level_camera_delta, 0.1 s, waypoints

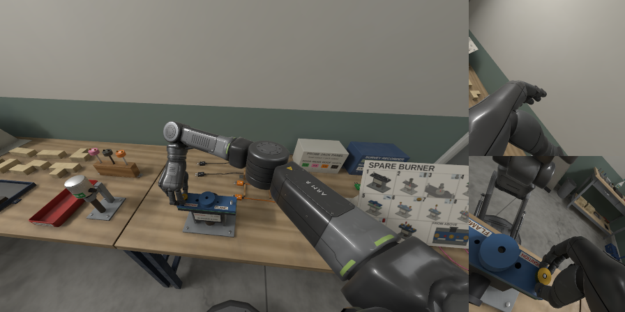R -177 458 336, 1 100 0, -13 0 -99, 20, tips 16 28 124, 24 64 125, 6 63 124, -10 40 61, -21 40 55. L -263 -17 188, 50 8 86, 84 19 -50, 96, tips 15 12 123, 21 -106 124, 4 -106 125, -13 -107 122, -28 -104 102. Base. Head -15 38. Camera 1430, 0 63 78, 100 -1 0

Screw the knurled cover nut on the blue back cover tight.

R500499500500552501486t501517495i499492498m500494498r500500498l500500498 L500500500500500500500 B500500499 E502500
